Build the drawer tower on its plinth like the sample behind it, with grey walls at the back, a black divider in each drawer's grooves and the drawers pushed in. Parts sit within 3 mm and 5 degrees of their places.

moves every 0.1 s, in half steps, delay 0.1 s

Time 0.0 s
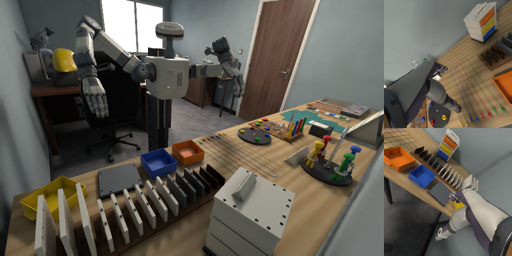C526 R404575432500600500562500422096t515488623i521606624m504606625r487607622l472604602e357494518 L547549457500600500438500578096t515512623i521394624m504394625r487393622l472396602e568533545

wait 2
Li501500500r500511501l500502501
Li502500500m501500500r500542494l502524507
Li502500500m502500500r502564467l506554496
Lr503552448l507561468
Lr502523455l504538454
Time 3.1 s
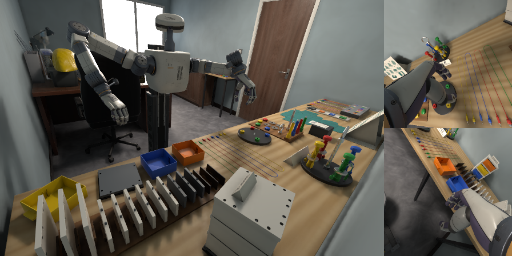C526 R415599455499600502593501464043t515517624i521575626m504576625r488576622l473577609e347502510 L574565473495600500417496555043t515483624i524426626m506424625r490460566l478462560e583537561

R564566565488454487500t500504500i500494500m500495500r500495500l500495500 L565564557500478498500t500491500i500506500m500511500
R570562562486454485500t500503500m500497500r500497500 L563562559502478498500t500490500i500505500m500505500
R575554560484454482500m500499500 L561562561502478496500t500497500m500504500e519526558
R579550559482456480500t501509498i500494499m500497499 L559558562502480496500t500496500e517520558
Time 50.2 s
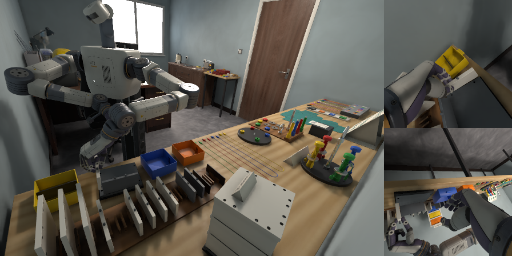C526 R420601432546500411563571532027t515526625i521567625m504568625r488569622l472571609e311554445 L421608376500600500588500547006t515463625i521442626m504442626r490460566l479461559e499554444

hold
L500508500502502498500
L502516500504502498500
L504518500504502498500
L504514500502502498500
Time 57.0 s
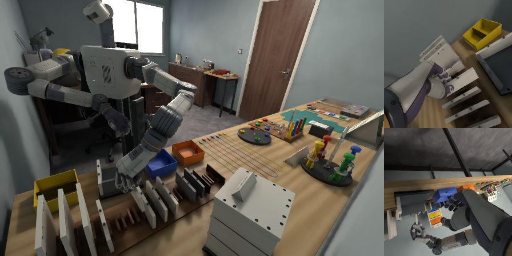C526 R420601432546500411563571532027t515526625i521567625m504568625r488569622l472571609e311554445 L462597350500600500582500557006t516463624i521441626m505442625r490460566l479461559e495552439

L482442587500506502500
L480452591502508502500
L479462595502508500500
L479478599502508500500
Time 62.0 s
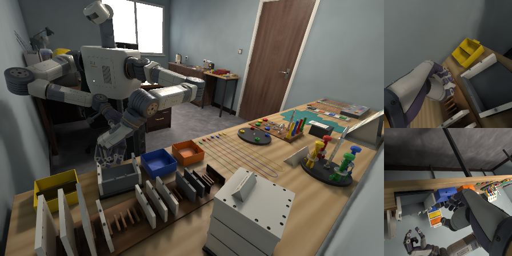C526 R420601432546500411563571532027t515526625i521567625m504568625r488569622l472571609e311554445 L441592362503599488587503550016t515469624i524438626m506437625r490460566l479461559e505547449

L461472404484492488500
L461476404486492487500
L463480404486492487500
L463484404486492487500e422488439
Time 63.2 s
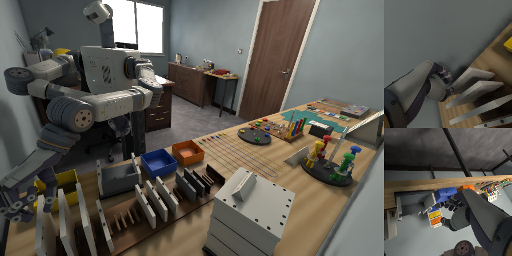C526 R420601432546500411563571532027t515526625i521567625m504568625r488569622l472571609e311554445 L423588314522593470581500559016t515469624i524438626m506437625r490460566l479461559e460547417

hold
hold
hold
hold
hold
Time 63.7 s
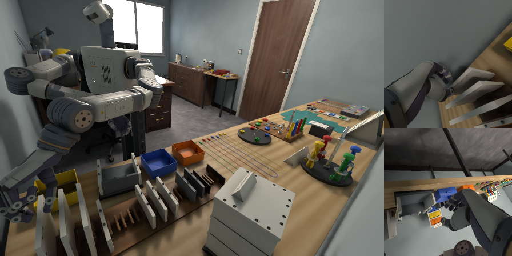C526 R420601432546500411563571532027t515526625i521567625m504568625r488569622l472571609e311554445 L423588314522593470581500559016t515469624i524438626m506437625r490460566l479461559e460548417

L500512500
L500524498500500502500
L500532498
L500530498
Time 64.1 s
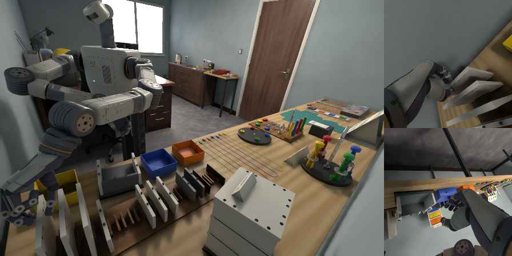C526 R420601432546500411563571532027t515526625i521567625m504568625r488569622l472571609e311554445 L423591314522593470581500559016t515469624i524438626m506437625r490460566l479461559e460549417

L500520500
hold
hold
L500500500t500494500i497506500m498507500
Lt500493500
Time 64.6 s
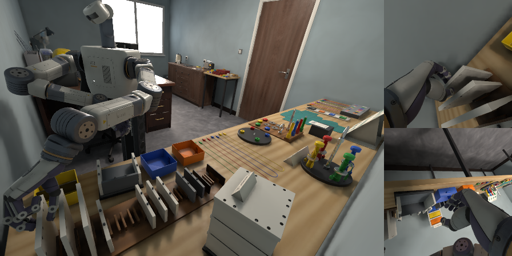C526 R420601432546500411563571532027t515526625i521567625m504568625r488569622l472571609e311554445 L422595314522593470581500559016t515469624i524438626m506438625r490460566l479461559e460551417

Li498506500
Lt500496500
Lt501493500i499504499m500504499
Lt501491499i499506498m501506498
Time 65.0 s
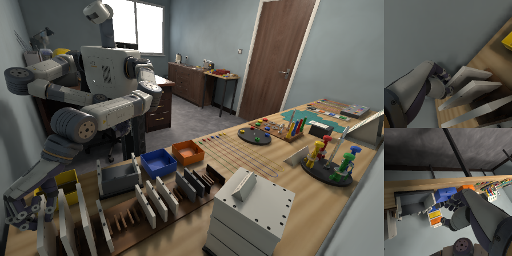C526 R420601432546500411563571532027t515526625i521567625m504568625r488569622l472571609e311554445 L422595314522593470581500559007t515465625i521443626m504443626r490460566l479461559e460551417

Lt501489497i499507497m501507497
Lt501487496i499508497
Lt500490496i500508496m500508495
Li500509496
hold
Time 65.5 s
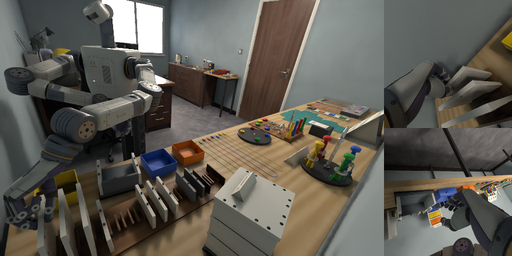C526 R420601432546500411563571532027t515526625i521567625m504568625r488569622l472571609e311554445 L423595314522593470581500559006t515465625i521444625m504444625r490460566l479461559e460551417

hold
R505478493501502494500 L500472500
R512456484504506485500 L500444500
R521446475507510477500 L500420500e504458496
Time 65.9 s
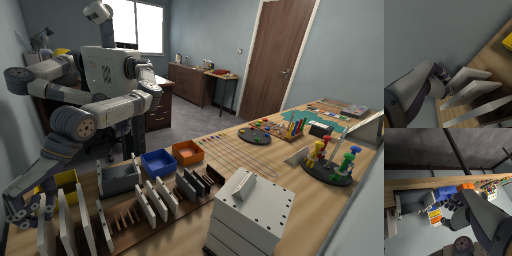C526 R421598430545499411565569532027t515526625i521568625m504568625r488569622l472571609e311554445 L423592313522593470581500559006t515465625i521445625m504445625r490460566l479461559e460550417

R525446473511512471500 L500412504
R527448469510514469500 L501398506500502500500
R528450467510514467500 L503392512
R530452466510512467500e512558515 L506388519500504500500
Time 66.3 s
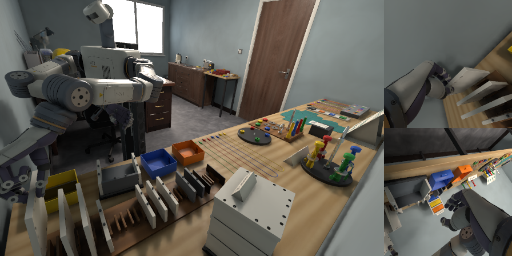C526 R426587424536497407580551530027t515526625i521568625m504568625r488569622l472571609e311558446 L423573314522593470581500559006t515466625i521445625m504445624r490460566l479461559e461541417

R530452466510512467500e517584526 L512390531500508500500
R528454463510514469500e526586529 L517396546500512500500
R528456461508514469500 L525406558502516500500
R531454456508514467500 L530420571502520500500
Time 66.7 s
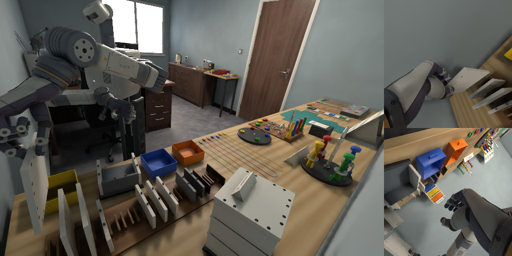C526 R431577416526498404593529524027t515526625i521568625m504568625r488569622l472571609e315572450 L425550322520593468585500553006t515466625i521445625m504446624r490460566l479461559e465532418

R533454454508514467500e545518505 L534436583500524500500e571486536
R536452442510512469500e548500498 L537454596500526500500e582496545
R537452433509510473500e547474487 L540470604502528500500e582506551
R529466434504506483500e534466484 L542490606502528500500
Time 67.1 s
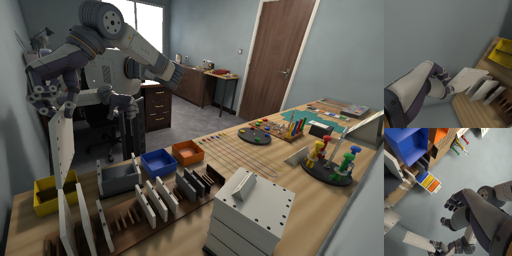C526 R438567405517500401598505516027t515526625i521568625m504568625r488569622l472571609e324577452 L432538339514593465592500538006t515466625i521445624m504446624r490460566l479461559e479529426

R518482444e520462484 L542506606502528502500
R506494467e507476489 L540522604502526502500
R501498490500500500500 L538534598502524500500
R500500500 L529542579502516500500
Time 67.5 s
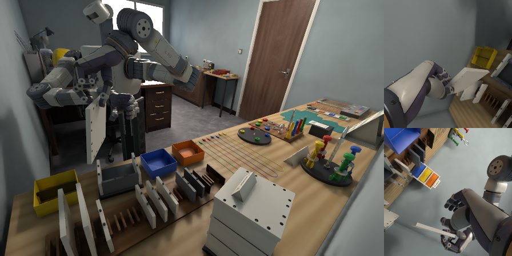C526 R441564395514500401599500514027t515526625i521568625m504568625r488569622l472571609e329570449 L441540361508593463598500520006t515466625i521445624m504446624r490460566l479461559e496533439

L520540554502508502500
L509528527502504502500
hold
L498502500
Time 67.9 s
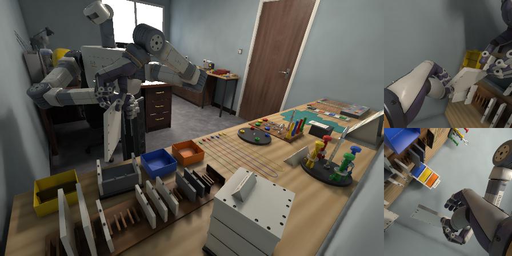C526 R441564395514500401599500514027t515526625i521568625m504568625r488569622l472571609e329570449 L445546371505593463599500514006t515466625i521445624m504446624r490460566l479461559e505537449

L498502500502500500500
L500500500
hold
hold
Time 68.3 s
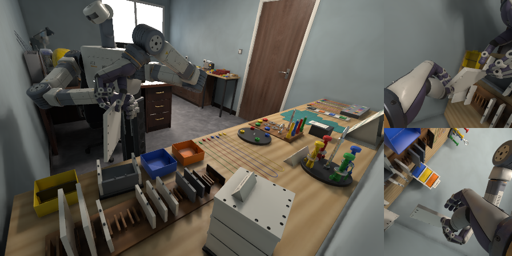C526 R441564395514500401599500514027t515526625i521568625m504568625r488569622l472571609e329570449 L444547371505593464599500514006t515466625i521445624m504446624r490460566l479461559e505537449

hold
R498500496499502506500
R497502490496504515500
R498502480496504517500
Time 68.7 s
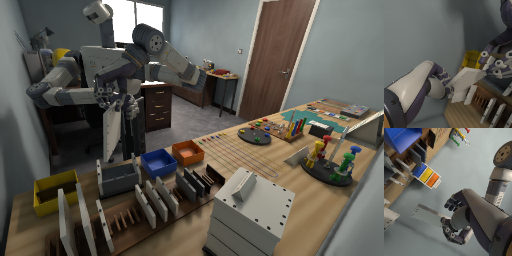C526 R441564395513500401599503513027t515526625i521568625m504568625r488569622l472571609e329569448 L444546371505593464599500514006t515466625i521445624m504446624r490460566l479461559e505537449

R499502470498502514500
R501500460499502508500
R505500453
R506498451
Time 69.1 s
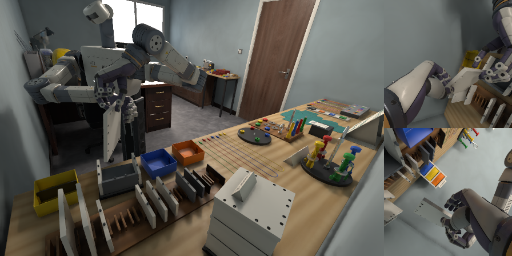C526 R441564388511499401599512511027t515526625i521568625m504568625r488569622l472571609e330563446 L444547371505593464599500514006t515466625i521445624m504446624r490460566l479461559e505537449

R506498451
R505498453
R503500457
R503500475
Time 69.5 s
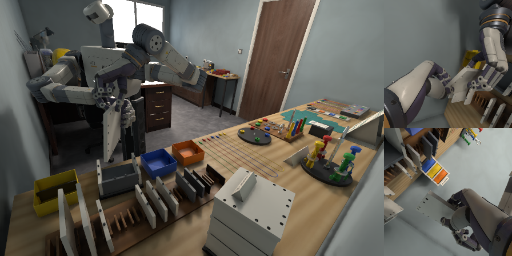C526 R442564378511499401599512511027t515526625i521568625m504568625r488569622l472571609e334561446 L444547371505593464599500514006t515466625i521445624m504446624r490460566l479461559e505537449

hold
R500498500
hold
hold
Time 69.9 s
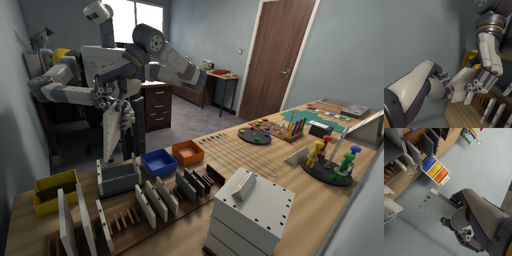C526 R442564376512499401599512511027t515526625i521568625m504568625r488569622l472571609e335561446 L444546371505593464599500514006t515466625i521445624m504446624r490460566l479461559e505537449

hold
Rt501513500i501494500m500493501
hold
Ri500494500m500493501
Ri499494500m500492499
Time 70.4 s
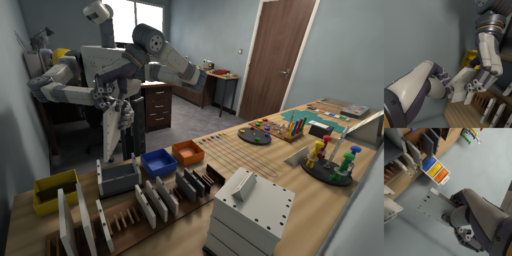C526 R442564376512499401599512511011t516536625i522562626m504562626r488569622l472571609e335561446 L444547371505593464599500514006t515466625i521445624m504446624r490460566l479461559e505537449

Rt500502500i499494500m500493499
Rt499504499i500494500m500491498
Rt500508498i500494499m500490497
Rt500512496i500494499m500489496
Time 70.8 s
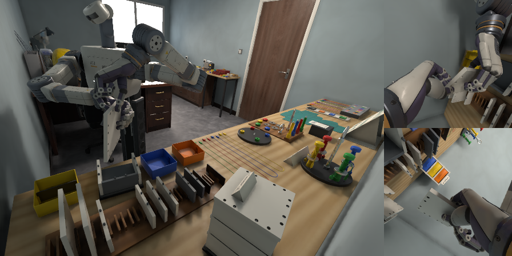C526 R442564376512499401599512511006t516536625i521557626m504557627r488569622l472571609e335561446 L444547371505593464599500514006t515466625i521445624m504446624r490460566l479461559e505537449

Rt500514495i500492498m501488494
Rt499515495i499491498
Rt499517494i499490497
hold
Lt499497499i500499501m500499501
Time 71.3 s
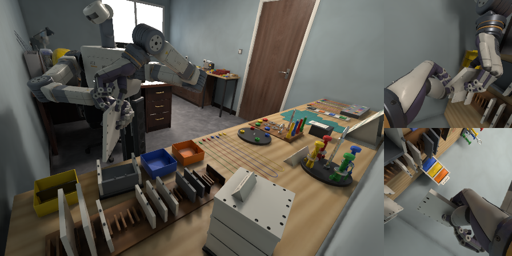C526 R442564376512499401599512511005t515535625i521555627m504555626r488569622l472571609e335561446 L444546371505593464599500514006t515466625i521445624m504446624r490460566l479461559e505537449

Lt500499499i500500501
Lt500501500i500499500m500499500
L500502500t500503500i500498499m500498499
L500498500t500504500i500495499m499496499
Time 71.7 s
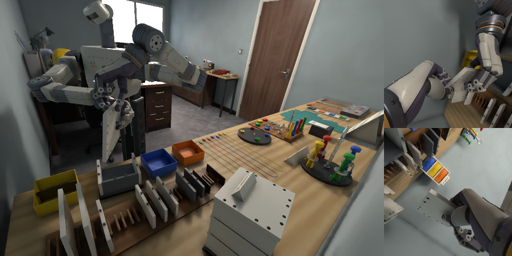C526 R442564376512499401599512511005t515535625i521555626m504555626r488569622l472571609e335561446 L444546371505593464599500514008t515467625i521444626m504444625r490460566l479461559e505537449

L500474500i500496500
L500448500i500498500
L504430500i501499501m501498501
R498500502498500502500 L514430500502496500500t500499499m502498501
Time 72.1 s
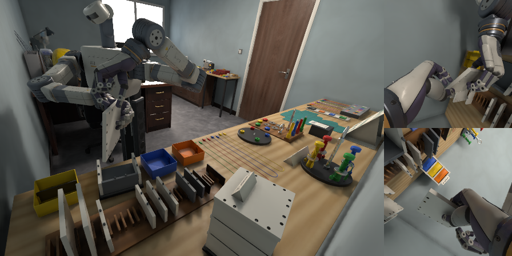C526 R442564376511499401599512511005t515535625i521555626m504555626r488569622l472571609e335561446 L445542370505593464599500514016t515471625i521440625m503440624r490460566l479461559e504536447

R497506512497498508500 L546472499508488503500i502499500m502498501
R495514525494496519500 L576524497513482507500i501499500m502498501
R493522527491494527500 L592560495515478506500t500499500i501499500e534512548
R492524521488494536500 L590572496515478506500e532510547
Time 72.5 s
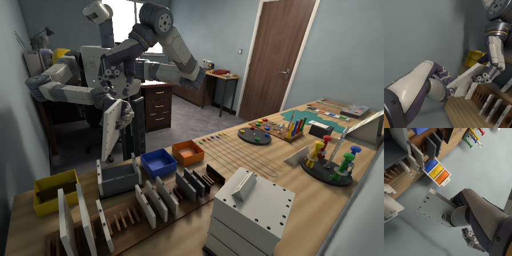C526 R441565378513498401598518512005t515535625i521555626m504555626r488569622l472571609e333559445 L453536370505595469598501521016t515470624i523439625m505438625r490460566l479461559e504534447

R490524515488494538500e489470493 L580576497515480506500m501500500e529512543
R487522514488494538500e494488497 L576582495515480506500
R489524513488494538500e492502501 L574584495515482504500
R493522511488494538500e498498500 L574586495513482505500
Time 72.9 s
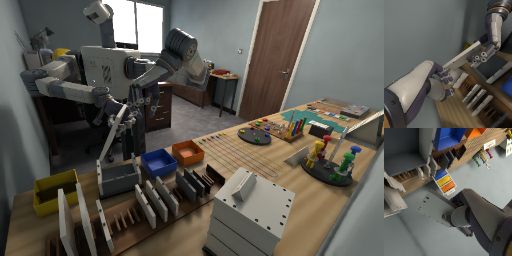C526 R440570382519493402589544514005t515535625i521555627m504555626r488569622l472571609e331553444 L470551370505598480593503536016t515469624i523438625m506437626r490460566l479461559e510537457

R493524511488494538500e500500500 L572586498513482505500
R493524511488494538500e502500500 L572588498513482505500
R493524509488492536500e500508502 L568588496511484505500
R493524509488492536500e502514504 L566590496510486503500
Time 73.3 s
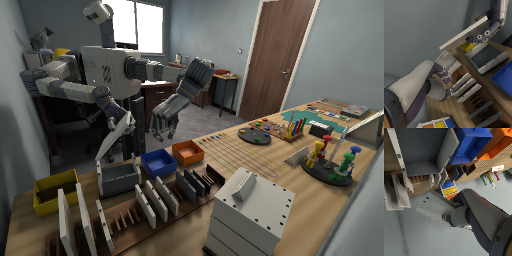C526 R438575385526491404573567513005t515535625i521555627m504555626r488569622l472571609e331553444 L486570369503599490588502548016t515469624i523438625m507438626r490460566l479461559e512539461

R491526509488494538500e504516504 L564592499510486503500
R493524509488494538500e508516503 L560592497508488503500
R493526509488494538500e509522505 L556596498506490501500
R493526509488494538500e509526507 L548598498504494502500
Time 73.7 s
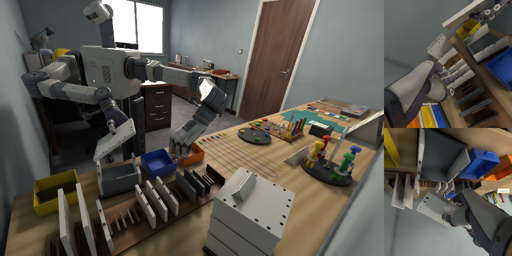C526 R437581387533491406552585510005t515535625i521555627m504555626r488569622l472571609e331556444 L499589369501600498583501556016t515469624i523438625m507438626r490460566l479461559e512541461

R491528507488494538500e509530509 L532586500
R491530507488494536500e511534511 L518568500
R491532507486494536500e512538513 L506538499
R493536509486494538500e514540515
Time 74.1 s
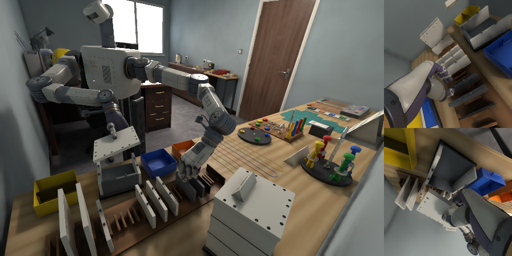C526 R435587388540493409527596505005t515535625i521555627m504555626r488569622l472571609e333562446 L506607369500600500581500558016t515469624i523438625m507438626r490460566l479461559e510545458

R491546509488494538500e514542517
R491556509490494533500e512548521
R493562507492496521500e509550523
R496560504497498510500e507556527
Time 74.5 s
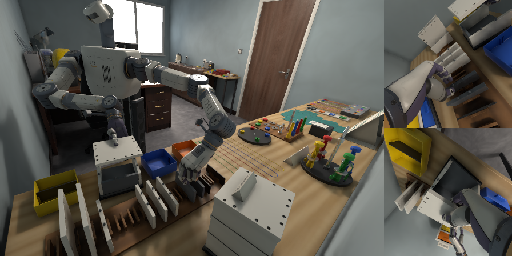C526 R434596390546497411501600497005t515535625i521555627m504555626r488569622l472571609e336571450 L507608369500600500581500558016t515469624i523438625m507438626r490460566l479461559e510546457

R498538502e504540520
hold
hold
hold
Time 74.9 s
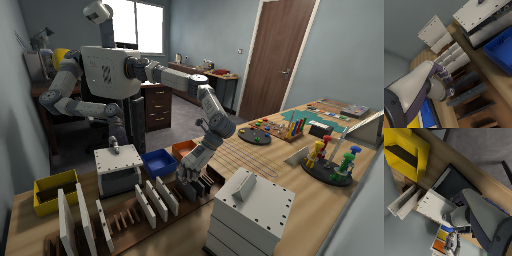C526 R433605391547498412496600496005t515535625i521555627m504555626r488569622l472571609e337579454 L507608369500600500581500558016t515469624i523438625m507438626r490460566l479461559e510546457

hold
hold
hold
R500508500502502498500
R498518500502504496500
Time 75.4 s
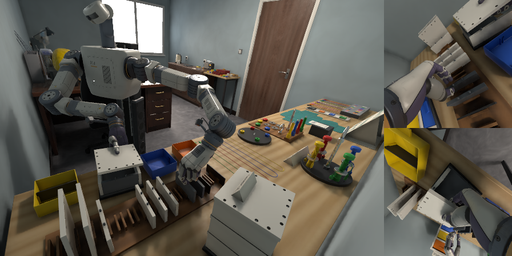C526 R433605391547498412496600496005t515535625i521555627m504555626r488569622l472571609e337579453 L507608369500600500581500558016t515469624i523438625m507438626r490460566l479461559e510546458

R498524502504506496500
R498524502504506496500
R498518500504506498500
R498514500502504498500
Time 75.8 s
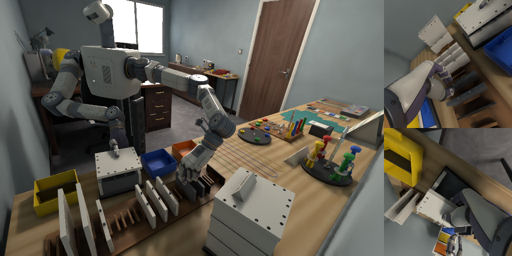C526 R433610391543499410499600498005t515535625i521555627m504555626r488569622l472571609e338581455 L507608369500600500581500558016t515469624i523438625m507438626r490460566l479461559e510546458

R500512500
R500514500
R500512500
R500512500e500494498
